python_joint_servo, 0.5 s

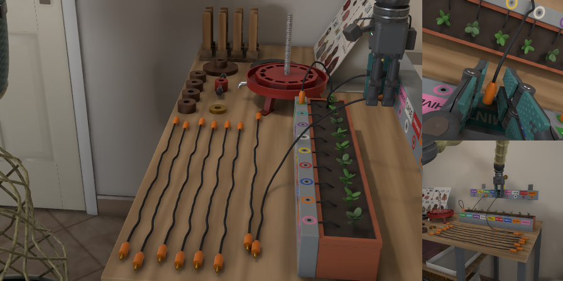R joints 118 20 25 66 -36 -62 28, 946 -292 220, -1 0 -100, 23 97 0, 26. Torso joints 708. Base. Camera 494 -1295 642, 11 89 -45, 99 -12 0
arm.servo_j([2.059, 0.341, 0.436, 1.143, -0.629, -1.075, 0.487])
arm.gripper.move(0.026)
torso.move(0.708)
base.move(0.000, 0.000, 0.000)

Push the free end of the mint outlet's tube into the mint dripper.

arm.servo_j([2.115, 0.346, 0.422, 1.185, -0.622, -1.079, 0.512])
